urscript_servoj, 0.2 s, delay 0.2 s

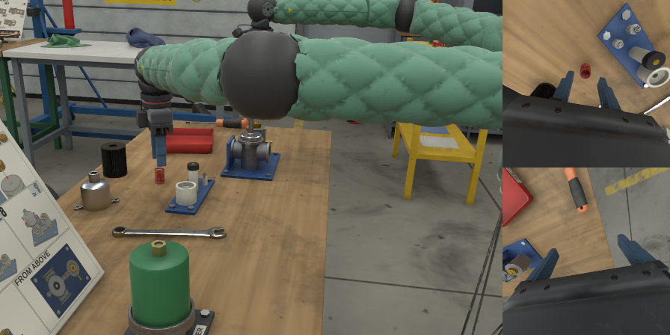R joints 99 56 -95 96 -85 92 -140, 821 -379 162, 0 0 -100, 0 -100 0, 110. L joints 95 29 -101 80 96 -82 -92, 918 113 64, 0 1 -100, -62 79 0, 45. Torso joints 561. Camera 399 1098 467, 27 -89 -36, -95 -30 2
servoj([1.7235, 0.9705, -1.6532, 1.6684, -1.4882, 1.6005, -2.4450]) # right
rq_move(0) # right
servoj([1.6610, 0.5004, -1.7706, 1.3909, 1.6675, -1.4275, -1.5985]) # left
rq_move(151) # left
set_torso([0.561])

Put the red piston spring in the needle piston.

servoj([1.6326, 0.4954, -1.7730, 1.3831, 1.6472, -1.4073, -1.5987]) # left
